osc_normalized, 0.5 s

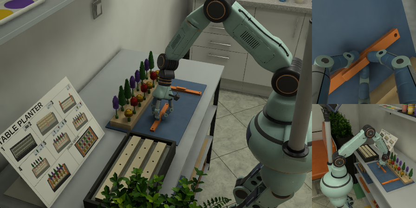R 487 65 26, 1 42 -91, 87 45 21, 18, tips 0 -17 146, 14 7 145, -16 10 146. Base. Camera 80 1215 981, 28 -76 -59, -94 -34 0

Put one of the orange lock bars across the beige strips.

[-0.010, 0.305, 0.371, 0.000, 0.000, 0.000, 0.96, 0.000, -0.008, 0.006, 0.014, 0.011, 0.016, -0.017, 0.008, 0.011, 0.000, 0.000, 0.000]
